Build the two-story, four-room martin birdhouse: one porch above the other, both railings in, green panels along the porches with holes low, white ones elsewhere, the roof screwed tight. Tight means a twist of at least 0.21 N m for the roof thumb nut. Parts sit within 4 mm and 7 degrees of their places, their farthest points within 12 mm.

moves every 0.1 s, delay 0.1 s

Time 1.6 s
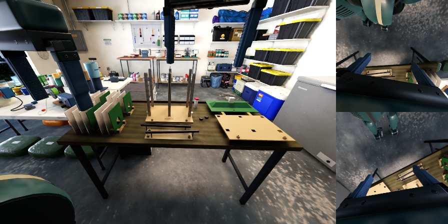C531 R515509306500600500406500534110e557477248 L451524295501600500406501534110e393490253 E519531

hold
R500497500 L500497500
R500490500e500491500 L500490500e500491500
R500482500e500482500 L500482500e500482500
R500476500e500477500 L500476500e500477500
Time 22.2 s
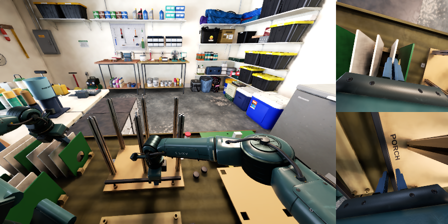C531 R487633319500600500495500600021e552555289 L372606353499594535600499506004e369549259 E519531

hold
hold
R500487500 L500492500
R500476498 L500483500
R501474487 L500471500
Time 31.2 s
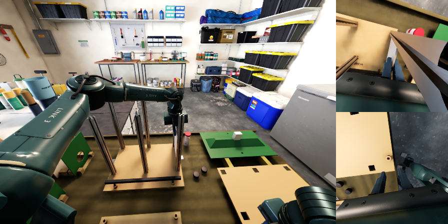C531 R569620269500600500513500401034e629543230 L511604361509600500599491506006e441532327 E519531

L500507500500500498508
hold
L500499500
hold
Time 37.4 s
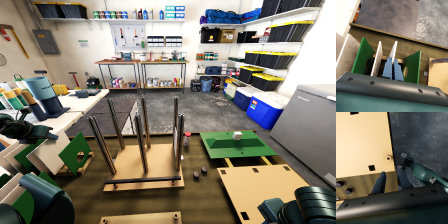C531 R569620269500600500513500401034e629543231 L361594353498582558600499505003e374575251 E519531

L514449503500505500500e494483516
L519447504500506500500e495482519
L521448505500507500500e496482521
L523449506500508500500e496478522
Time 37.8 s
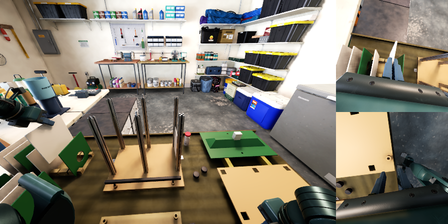C531 R569620269500600500513500401034e629543231 L368573354503582558600499497003e372568259 E519531

L525450506500508500500e497476523
L528452505500509500500e499475525
L531453506500510500500
L534455507500511500500
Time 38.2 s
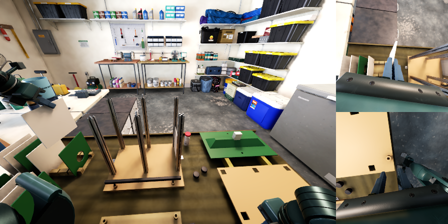C531 R569620269500600500514500401034e629543231 L380552357510582557599499483003e372557269 E519531

L536457508500512500500
L537458508500512500500
L537458507500512500500
L537457507500512500500
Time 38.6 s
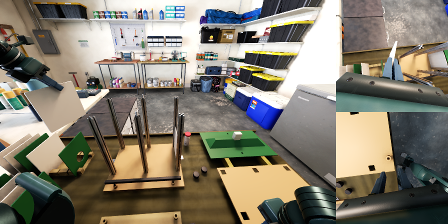C531 R569620269500600500513500401034e629543231 L396534359520582554594499467003e374544279 E519531

L537457507501513500500
L539460508501513500500
L542464508500514500500e517465519
L547471509500516500500
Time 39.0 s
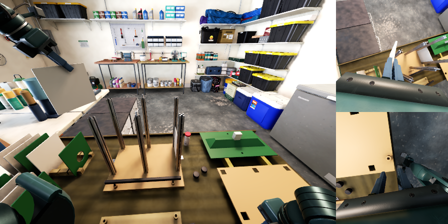C531 R569620269500600500513500401034e629543231 L412518363530582549586499449003e381529289 E519531

L551478509501517500500
L554487510500518500500
L555491510500518500500
L556493511500519500500
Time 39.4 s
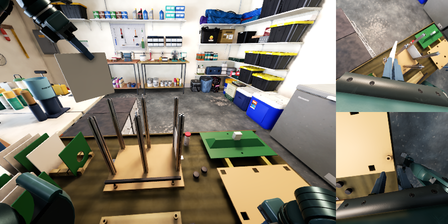C531 R569620269500600500513500401034e629543231 L435511366541582540570499429003e390519297 E519531

L556494510500519500500
L556496510500519499500e529484519
L555497510501518499500
L555498509501518500500
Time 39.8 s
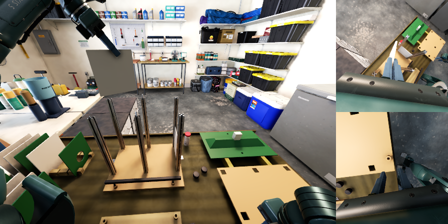C531 R569620269500600500514500401034e629543231 L458509370551581527548499412003e402512305 E519531

L555499509500519500500
L556500510500519500500
L555500510500519500500
L551500508500517500500
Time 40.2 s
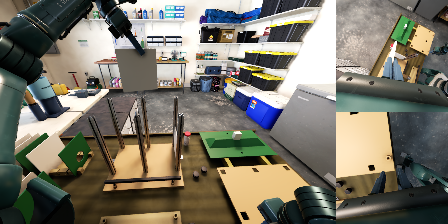C531 R569620269500600500513500401034e629543230 L482508374556582512522499402003e422508314 E519531

L545501507500515500500
L531506505501511500500
L517511503501506500500
L504508502
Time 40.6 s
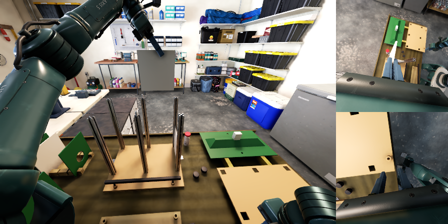C531 R569620269500600500514500401034e629543231 L496511376557582503505500400003e437508318 E519531

hold
hold
hold
L500502499
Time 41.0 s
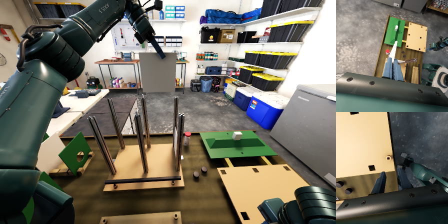C531 R569620269500600500514500401034e629543231 L496512376558582503505500400003e437508318 E519531

L500505499499500499500
L500508500
L500510500
L500512500
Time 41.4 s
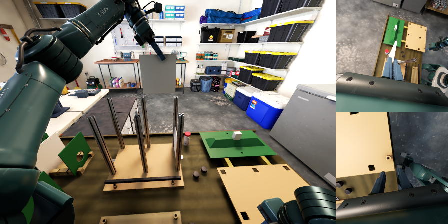C531 R569620269500600500513500401034e629543230 L496515376558581502505499400003e434510319 E519531

L499513500
L500514500
L500513500
L500508500
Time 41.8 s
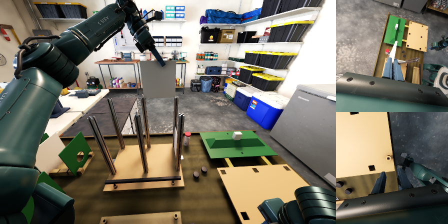C531 R569620269500600500513500401034e629543230 L496521376558581502505499400003e430514319 E519531

hold
hold
hold
hold
L500512500500500500506
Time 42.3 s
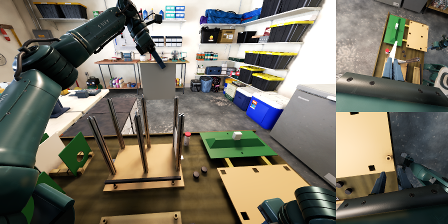C531 R569620269500600500513500401034e629543230 L496521376558581502505499400003e429514319 E519531

L500526500e485510500
L500541500
L499549500
L499552500
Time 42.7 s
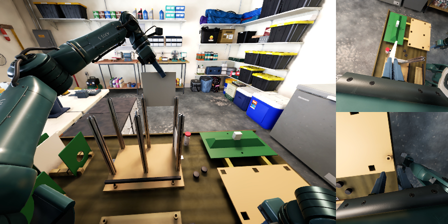C531 R569620269500600500514500401034e629543230 L496536376558581503505499400004e422521320 E519531

L499549500500500501500
L500540500499500506500
L499531500498501512500
L498527500497501516500
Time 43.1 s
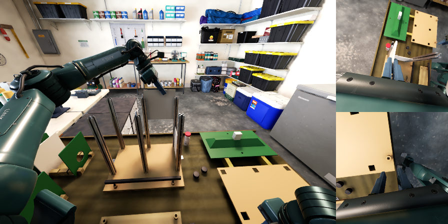C531 R569620269500600500513500401034e629543230 L496553376553585501505499400004e419527321 E519531

L497527499496501519500
L497528499495501520500
L497528499494501520506
L498527499494501519500
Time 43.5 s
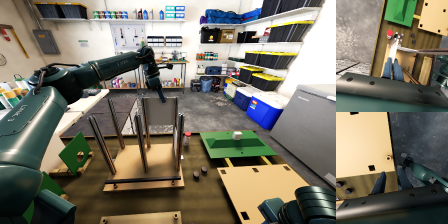C531 R569620269500600501513501401034e629543231 L495564376528596497505496400005e429525324 E519531

L498527499494501519500
L498526499495501517500
L499527500496501514506
L499535500496500508500
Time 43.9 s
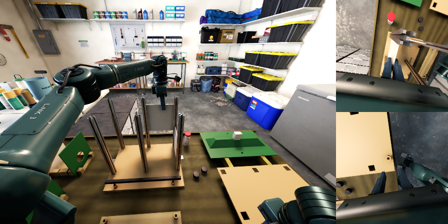C531 R569620269500600501513501401034e629543231 L494575376504600492505492400006e441527326 E519531

L500544500e504515504
L500551500
L500551500
L500545500
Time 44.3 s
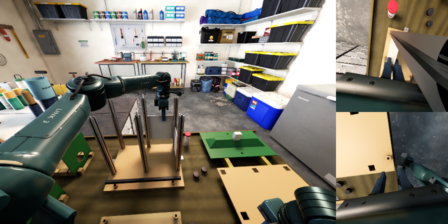C531 R569620269500600500513501401034e629543231 L494595376501600491505491401006e441535328 E519531

L500533500
L500522500
L500514500499500500510
L500507500498500500508
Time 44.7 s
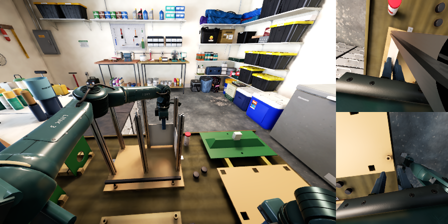C531 R569620269500600500513500401034e629543231 L494605376501600492506492400009e441539328 E519531

hold
hold
hold
hold
hold
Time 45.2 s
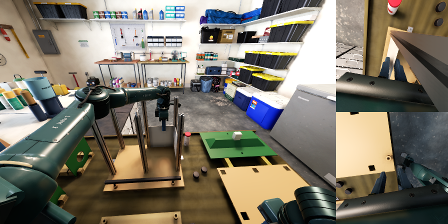C531 R569620269500600500514500401034e629543231 L494606376501600490505490401014e442540328 E519531

L500487500500500500506
L500473500
L500457500
L500449500
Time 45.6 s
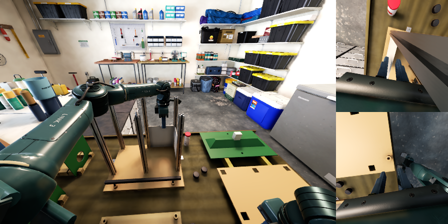C531 R569620269500600500513500401034e629543231 L494596376501600490505490401020e441536328 E519531

L497444500500499499500
L494444498500498499500
L488445497500496498500
L484447496500494497500
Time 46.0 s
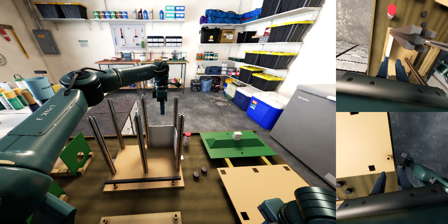C531 R569620269500600500513500401034e629543231 L492572375503599491508490401020e439526325 E519531

L480448496501493497500
L478450496501492497500e483477488
L474454494501491496500
L468461493501489495500
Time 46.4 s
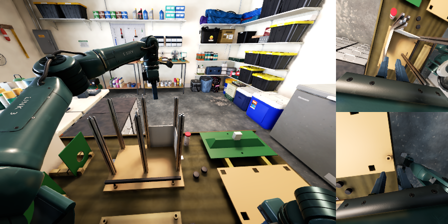C531 R569620269500600500513500401034e629543231 L482551374510599493519491402020e431516321 E519531

L459476492502487493500
L452491492503484492500
L449501491504483492500
L449504491504483492500
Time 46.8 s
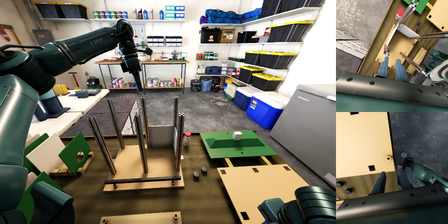C531 R569620269500600500514500401034e630543230 L463545370521598500539492408020e410518313 E519531

L449505491505483493500
L448506491505483493500
L448507491505483493500
L448509492506483493500
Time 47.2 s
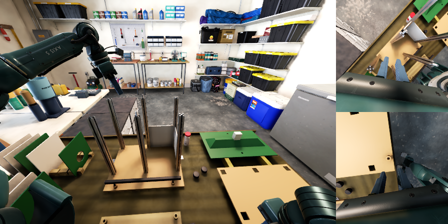C531 R569620269500600500513500401034e629543230 L442547367530594514560493420020e390527301 E519531

L448512492506483494500
L448517492506483495500
L450522492507484496500
L451525493507485496500
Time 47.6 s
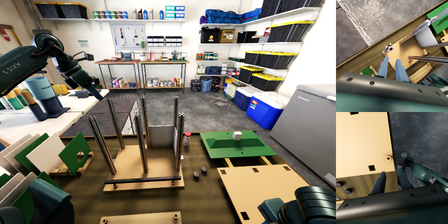C531 R569620269500600500513500401034e629543230 L420554364532590531577494436020e377540285 E519531

L451527493507485496500
L451527493507484497500e489534463
L451527492507484497500e492533464
L452527493507485497500e495529464
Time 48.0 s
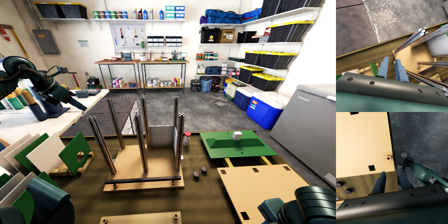C531 R569620269500600500513500401034e629543230 L399565361528584547589496455020e371554269 E519531

L451528492507485498500e498527465
L451526493508485499500e501527468
L450527493508484499500
L449527492508484499500
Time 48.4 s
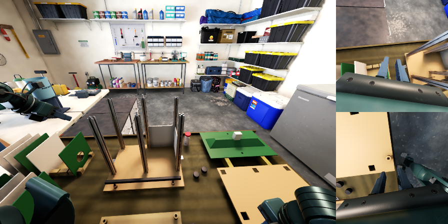C531 R569620269500600500513500401034e629543230 L378577358518577561597497476020e371565255 E519531

L449527491508484500500
L450526492508485501500e507520477
L453526492508486501500e508520482
L459525493507487501500e507517486
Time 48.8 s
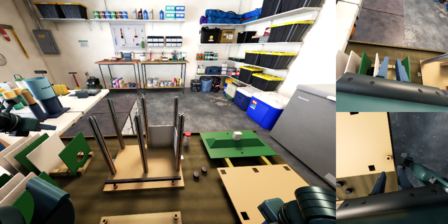C531 R569620269500600500513500401034e629543230 L357588354503569572600498497020e374573246 E519531

L473524495504491501500e505511490
L488522498e504508495
L497514500
hold
